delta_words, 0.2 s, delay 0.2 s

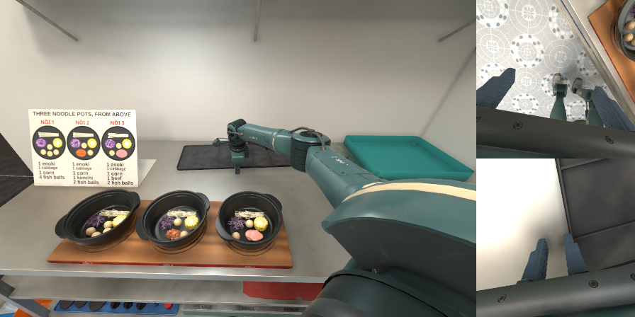R -4 506 647, -1 99 15, -6 -15 99, 24. L -499 284 128, 0 100 0, 79 0 62, 110. Base. Head -38 35. Camera 526, 0 57 82, 100 0 0

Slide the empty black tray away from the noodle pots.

R right 1 up 27 near 11 open 1 L right 0
